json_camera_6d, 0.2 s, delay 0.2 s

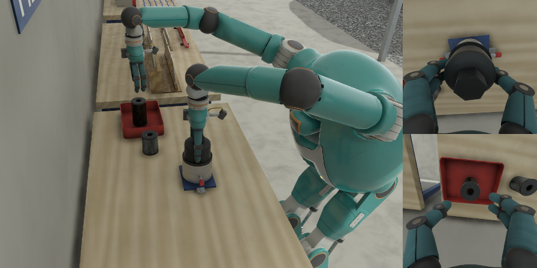R -232 -186 1381, -2 83 55, 36 52 -78, 69, tips 0 -44 146, 12 43 147, -12 43 147. L -13 43 1154, -2 84 54, 4 54 -84, 72, tips 0 46 145, 12 -44 147, -12 -43 147. Base. Camera 775, 2 -84 -54
{"right": {"position": [-0.232, -0.186, 1.381], "rotation": [0.934, -0.180, 0.308, 0.356, 0.520, -0.776], "gripper": 0.069, "thumb": [0.000, -0.044, 0.146], "index": [0.012, 0.043, 0.147], "middle": [-0.012, 0.043, 0.147]}, "left": {"position": [-0.013, 0.043, 1.154], "rotation": [0.999, -0.001, 0.042, 0.036, 0.544, -0.838], "gripper": 0.072, "thumb": [0.000, 0.046, 0.145], "index": [0.012, -0.044, 0.147], "middle": [-0.012, -0.043, 0.147]}, "base": [0.000, 0.000, 0.000]}

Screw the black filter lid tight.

{"right": {"position": [-0.233, -0.186, 1.381], "rotation": [0.934, -0.180, 0.308, 0.356, 0.520, -0.776], "gripper": 0.070, "thumb": [0.000, -0.044, 0.146], "index": [0.012, 0.043, 0.147], "middle": [-0.012, 0.043, 0.147]}, "left": {"position": [-0.013, 0.043, 1.153], "rotation": [0.907, 0.246, -0.341, -0.420, 0.486, -0.767], "gripper": 0.056, "thumb": [0.000, 0.010, 0.136], "index": [0.012, -0.014, 0.141], "middle": [-0.012, -0.013, 0.141]}, "base": [0.000, 0.000, 0.000]}
